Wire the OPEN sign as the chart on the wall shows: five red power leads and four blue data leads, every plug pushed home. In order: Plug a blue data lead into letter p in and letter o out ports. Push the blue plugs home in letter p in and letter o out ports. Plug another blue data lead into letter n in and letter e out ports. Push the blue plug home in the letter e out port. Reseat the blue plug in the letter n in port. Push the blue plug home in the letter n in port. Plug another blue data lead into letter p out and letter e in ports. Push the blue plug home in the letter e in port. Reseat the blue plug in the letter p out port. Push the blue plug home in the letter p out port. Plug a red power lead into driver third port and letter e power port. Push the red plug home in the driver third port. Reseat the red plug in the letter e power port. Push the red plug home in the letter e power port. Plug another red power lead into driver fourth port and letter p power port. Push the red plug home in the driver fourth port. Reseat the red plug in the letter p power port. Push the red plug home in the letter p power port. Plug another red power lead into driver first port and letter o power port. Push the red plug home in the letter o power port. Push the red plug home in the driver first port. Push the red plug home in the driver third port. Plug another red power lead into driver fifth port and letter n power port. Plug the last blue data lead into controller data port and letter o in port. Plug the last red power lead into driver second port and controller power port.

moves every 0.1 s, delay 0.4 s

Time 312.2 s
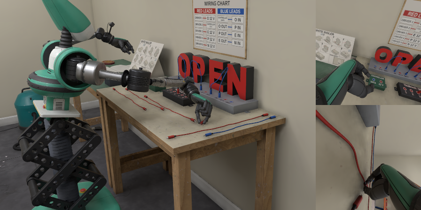C518 R545640614477570433593495464000t514536624i516557626m507544571r490540563l479540556e477583596 L450580778559571462446500416010t515471624i515435625m506457574r490460566l479461560e325569779

hold
hold
R498491501504501498500m500500497r500501498l500501498
R497478503507502496500
R496465507510503493500
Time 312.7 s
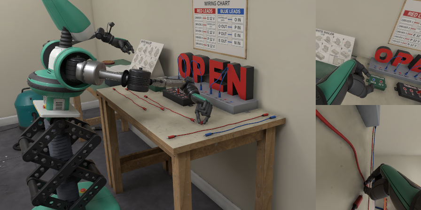C518 R545640614478570433593495464000t514536624i516558626m507544566r490541559l478541553e477584596 L450580778559571462446500416010t515471624i515435625m506457574r490460566l479461560e325569779

R493459511513504491500t502510497i502489496m500501499r499501499e496483483
R491459514514505491500t501509498i501490497
R491461516514505491500t502510497i502489496 L500500500
R492465518514505491500t502513496i502488495r500501500
R492467519514504490500t502514496i503486495
